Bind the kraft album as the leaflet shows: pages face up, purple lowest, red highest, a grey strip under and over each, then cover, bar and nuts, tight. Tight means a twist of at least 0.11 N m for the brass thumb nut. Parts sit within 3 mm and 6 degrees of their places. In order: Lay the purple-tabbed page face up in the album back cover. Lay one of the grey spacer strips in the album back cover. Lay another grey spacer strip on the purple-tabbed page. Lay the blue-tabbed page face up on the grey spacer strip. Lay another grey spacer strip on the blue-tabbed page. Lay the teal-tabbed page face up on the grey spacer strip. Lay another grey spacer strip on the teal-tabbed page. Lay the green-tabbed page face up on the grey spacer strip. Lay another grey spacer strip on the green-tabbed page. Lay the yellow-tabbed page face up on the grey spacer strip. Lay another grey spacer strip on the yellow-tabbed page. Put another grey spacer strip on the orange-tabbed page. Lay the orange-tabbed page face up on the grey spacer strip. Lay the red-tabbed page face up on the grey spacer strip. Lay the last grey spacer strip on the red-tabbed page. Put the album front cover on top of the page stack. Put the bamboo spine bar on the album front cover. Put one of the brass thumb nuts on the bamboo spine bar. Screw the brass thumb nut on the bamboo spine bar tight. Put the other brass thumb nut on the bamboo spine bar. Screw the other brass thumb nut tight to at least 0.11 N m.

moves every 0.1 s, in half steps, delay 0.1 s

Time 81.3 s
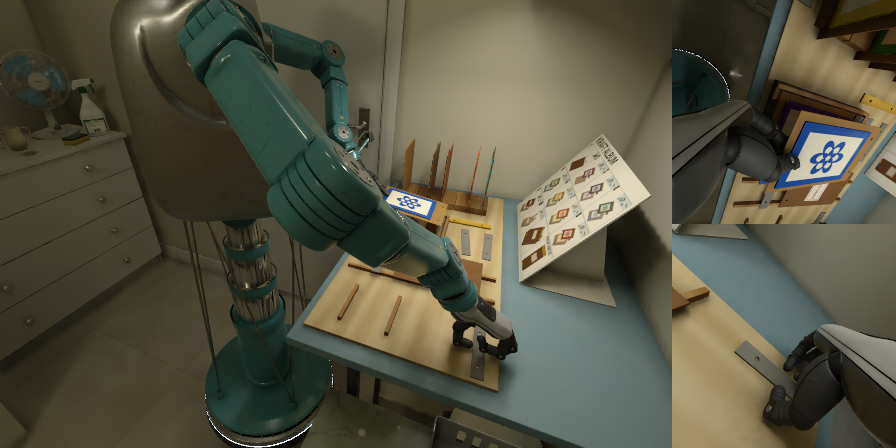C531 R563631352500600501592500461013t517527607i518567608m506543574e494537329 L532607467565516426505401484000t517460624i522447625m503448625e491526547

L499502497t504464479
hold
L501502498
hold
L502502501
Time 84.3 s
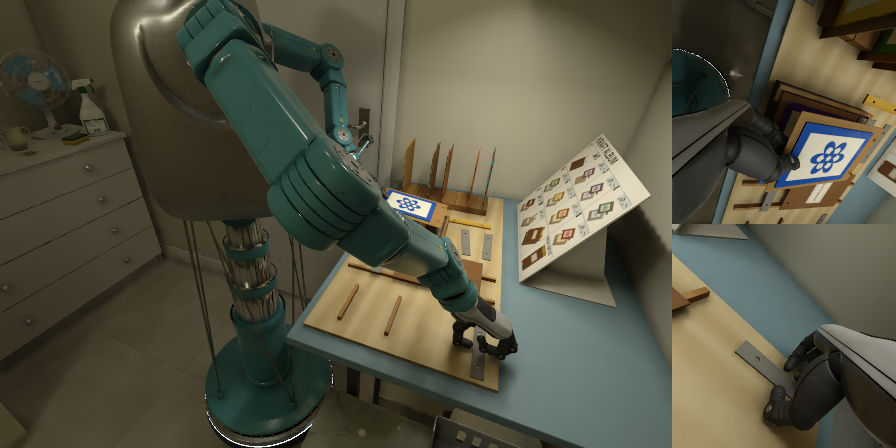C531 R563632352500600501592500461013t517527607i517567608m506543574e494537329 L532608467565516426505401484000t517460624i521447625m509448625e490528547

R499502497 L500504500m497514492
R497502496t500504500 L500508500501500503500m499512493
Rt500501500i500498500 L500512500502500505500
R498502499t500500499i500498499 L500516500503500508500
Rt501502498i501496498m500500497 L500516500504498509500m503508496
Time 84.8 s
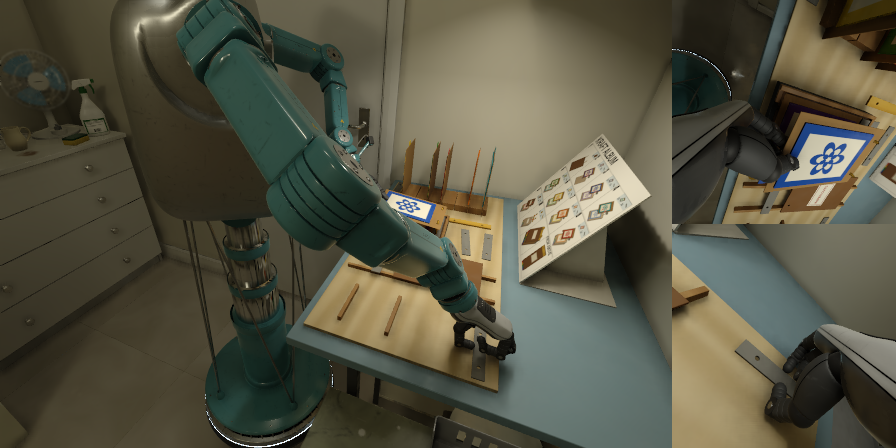C531 R563631352500600501592500461008t517530607i518564608m506543574e494537329 L532611467565518426508402483000t516460624i522447625m501448625e491528546

L503514499504500506500
Rt500504499i500495499m500500497 L503510499503500504500
R500498500m500500497 L502506501501500503500m502510495
R500494500i501495499m500500497
R500486500m500500497
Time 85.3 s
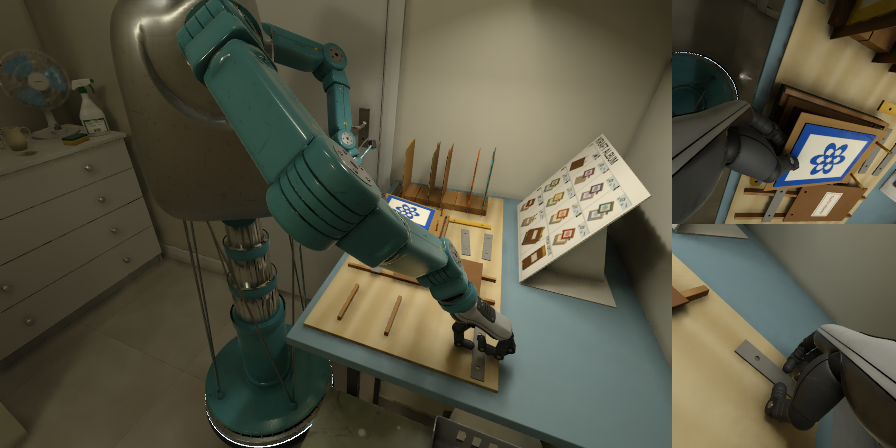C531 R563631352500600501592500461008t518530607i518563608m506543569e494537329 L533614467564522427512403481000t516460624i522447625m503447625e493528544

R502478501m500500497
R502474501 Lt504464480m502511494
R500474500499500502500m500500497
R500478500
R500484500
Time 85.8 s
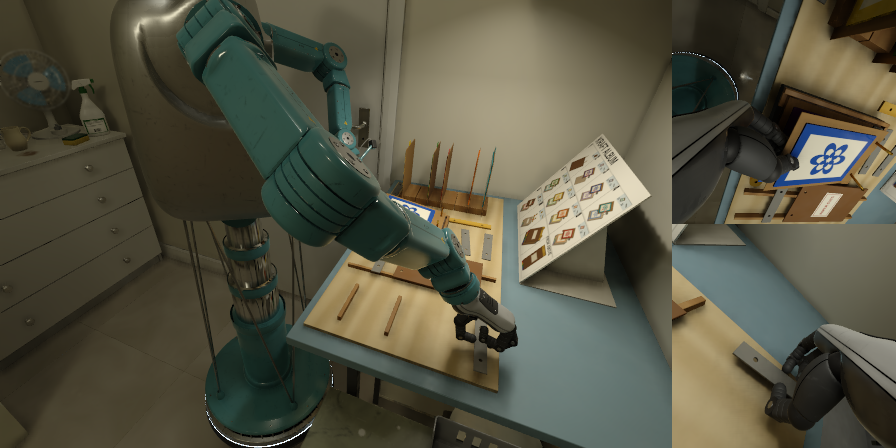C531 R563626352500600500592500461008t517530607i518563608m506543566e493534327 L533614467564522427513403481000t516460624i522447625m504447625e493528544

R500492500m500501498 Lm501512493
hold
hold
R500492500 Lt502472486i497520490m498511494
R500480500 Lt500490496i499507497m498504498
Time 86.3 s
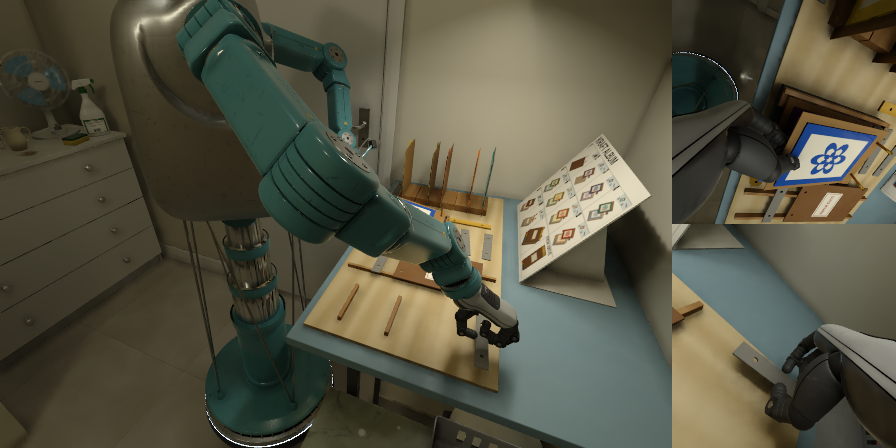C531 R563624352499600500592501461008t517530607i518563608m506544563e493532326 L533614467564522427512403481000t517460624i522447625m508447625e493528544

R500462500 L500500500502500501500t499500500i500499500m499499500e500500500
R501446503 L500500500504500502500t500501500i499499500m500498500e503496499
R503428513 L498500499506500505500t500501500i500499500m501498500e508490493
R502422530 L498500499510500507500t500502500i500498500m501498500e514482485
R504438563501500498500 L498500499512500511500t499505500i500495500m500495500e520476479
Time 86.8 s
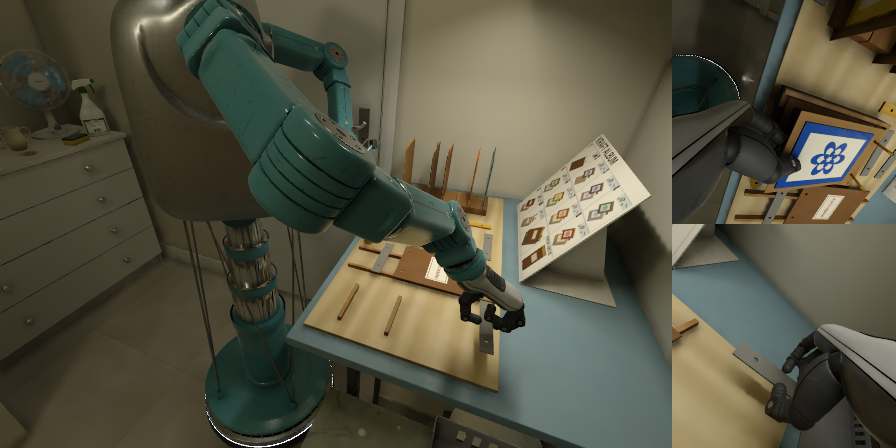C531 R563611354500600500592500461008t517530607i518563608m506544563e491526323 L533614467563526427515404478003t517463624i522444626m507445625e494526542

R505462590501502498500 L498500499514498512500t499505500i499493499m498494500e524468474
R507482609 L494500499517498515500i499496500e524470472
R508494612502502501500 L493500501517500515500t499502500m498497500
R507500614e553540559 L487502503515500514500m498499500e516476477
R508500612e554538566 L484502505512500511500e509484487
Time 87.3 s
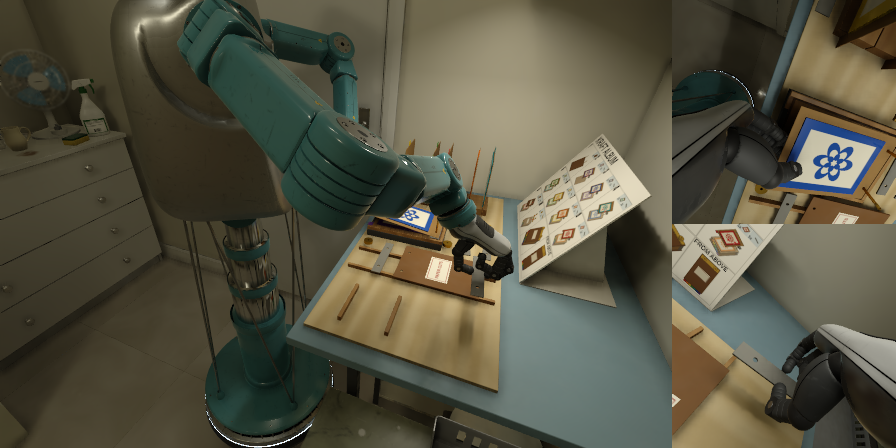C531 R565604378500600501592500460008t517530607i518563608m506544563e502533333 L531614467560543432526410465015t516468624i521438626m505438625e500518536

R507500614501500498500e550538573 L476500508508500506500e496500507
R507500614e546538577 L470496514e483514529
R507500614503502499500e543534583 L460486517e469520552
R507500614e540530588 L455472522497496501500e459520562
R507500614e535526594 L469456516490482506500e454520564
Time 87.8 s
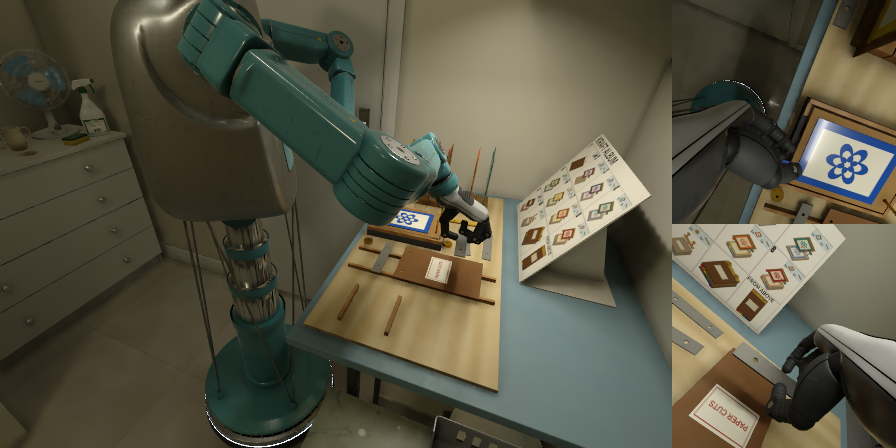C531 R567604405501600503591500459008t517530607i518563608m506544563e511541349 L524614470558549435530413461015t515468624i521438626m504438625e497520541

R506500611501500498500e531522597 L488450505481464511500e458516551
R508498612501502498500e525516600 L509460496474450516500e471520530
R506500611503502499500e519512602 L521476490468440519500
R506502607e513508601 L525484490467436521500
R506506598e505506595 L522486493465434520500
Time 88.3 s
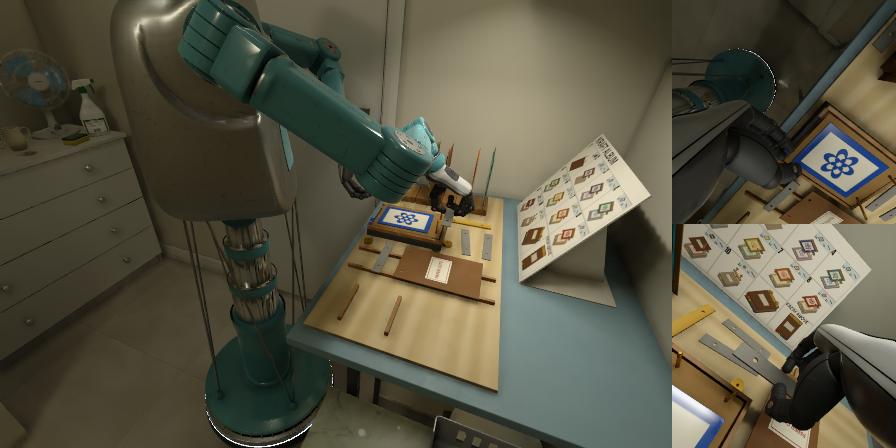C531 R568603434501600504591500458008t517530607i518563608m506544563e519546375 L523603471573546449548413490015t515468624i521438626m504438625e488525552

R504520572501500498500e498508573 L517484493465434520500
R501534541 L513484496465434520500
R501536516 L513484497465434520500
R500526504 L512484499465434520500
R500512500 L509486500464434522500
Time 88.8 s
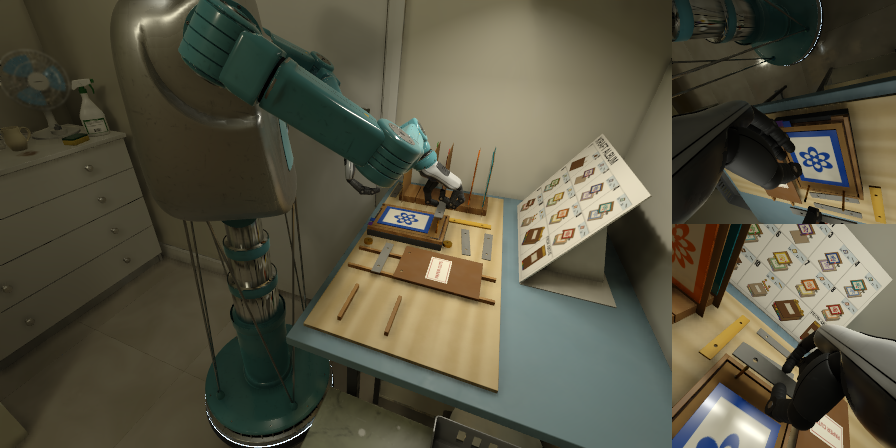C531 R569609450502600504590500457008t517530607i518563608m506544563e519549391 L528600472585550483552429547015t515468624i521438626m504438625e482535553

L507486504466434523500
L506486505466434523500
L506488505465432520500
L507490508465432520500
L505490507465432520500
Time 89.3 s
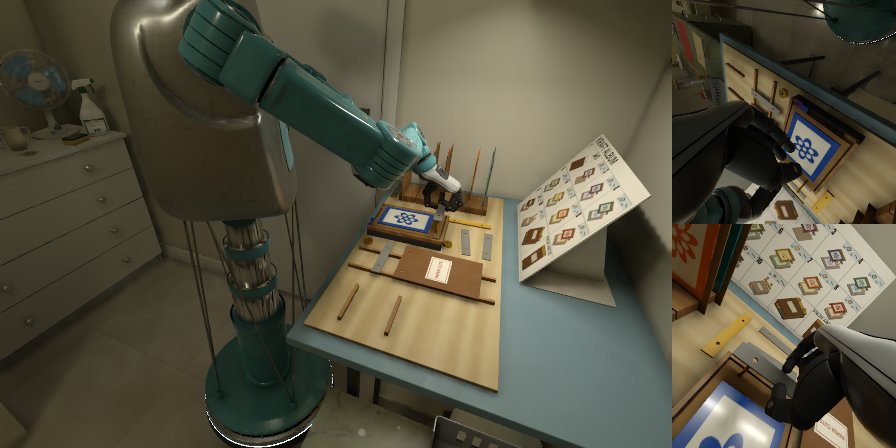C531 R569611450502600504591500458008t517530607i518563608m506544563e518549392 L529597474574566514521458588015t515468624i521438626m504438625e475544553

L504490509465434520500
L503492511465434520500
L503494515464434522500
L501496516466432523500
L497496519467432521500
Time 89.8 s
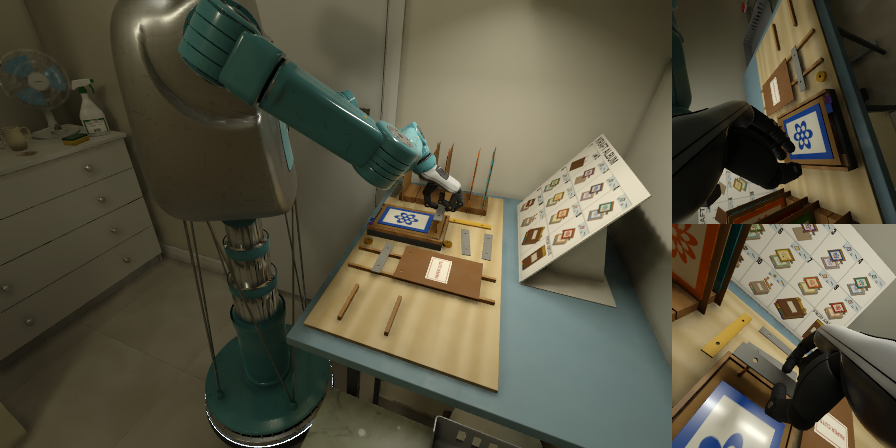C531 R569611450502600504591500458008t517530607i518563608m506544563e518549392 L530595477546585526469488594015t515468624i521438626m504438625e469553551

R500502500 L492496520467434521500e472520497
L485498524465436520500e467518503
L481500528468436519500
L476500530470438518500
L474500529473444518500
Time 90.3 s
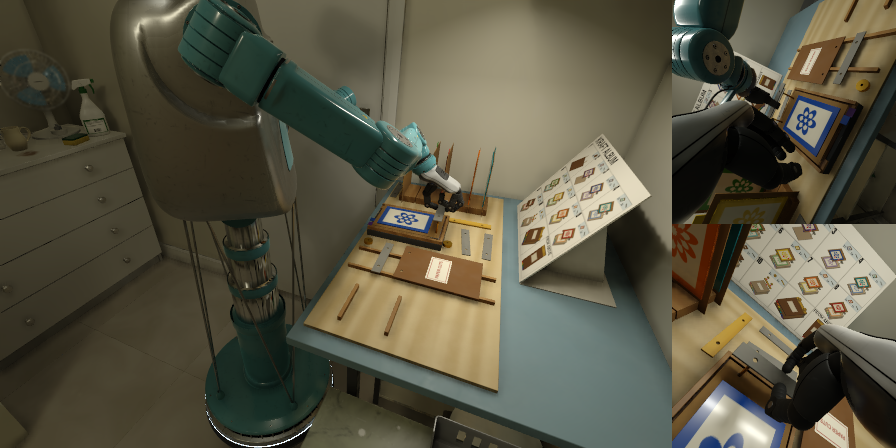C531 R569611450502600504591500458008t517530607i518563608m506544563e518549392 L525595483512598514418502557015t515468624i521438626m504438625e459560551

L476510524477456515500
L482520518484468510500
L491524509493484505500
L496522503
L500514500500500500500
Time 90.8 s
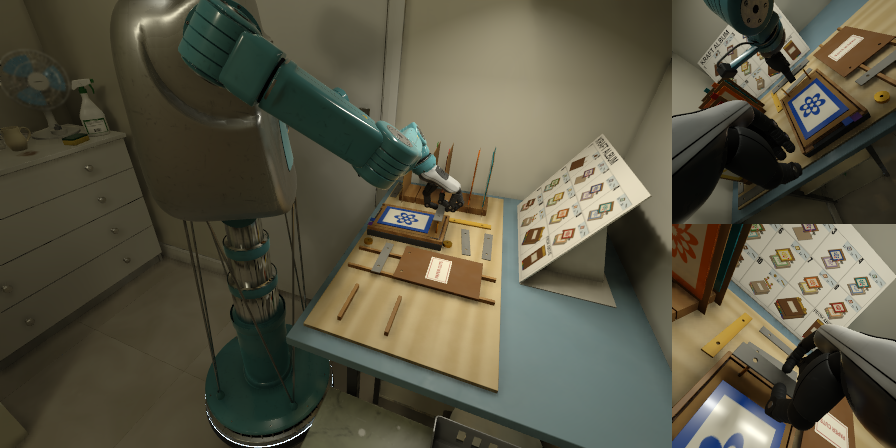C531 R569611450502600504591500458008t517530607i518563608m506544563e518549392 L520599487500600500405500531015t515468624i521438626m504438625e451562551

hold
hold
hold
R500504500501502498500
R501510498502502496500
R500512500
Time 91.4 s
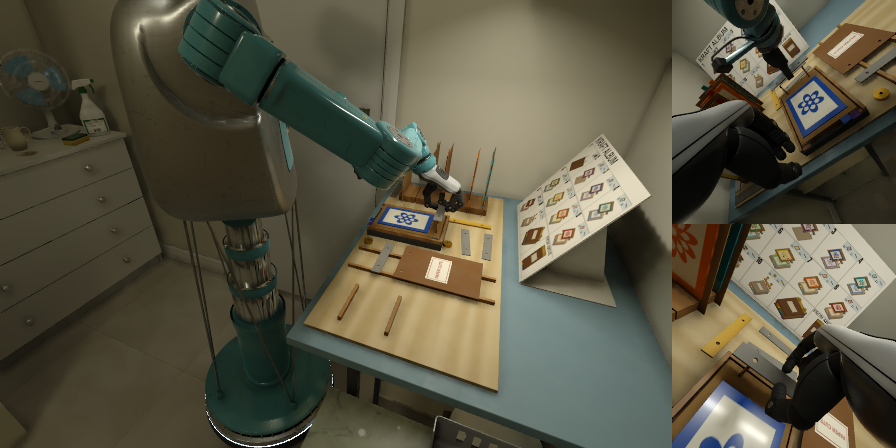C531 R569611450503600505590500457008t517530607i518563608m506544563e518549392 L520600487500600500405500531015t515468624i521438626m504438625e451562551

R501510498501500498500t501504498m500501500
R500506500
R501506498
hold
R500504500
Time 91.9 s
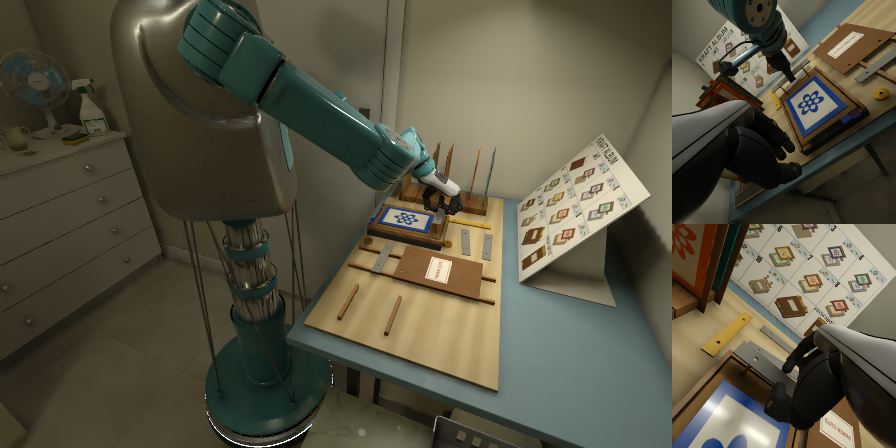C531 R570613450504600505590499457009t518530607i518563608m506545563e517550392 L520600487500600500405500531015t515468624i521438626m504438625e451562551

R500506500
R500510500
hold
hold
hold
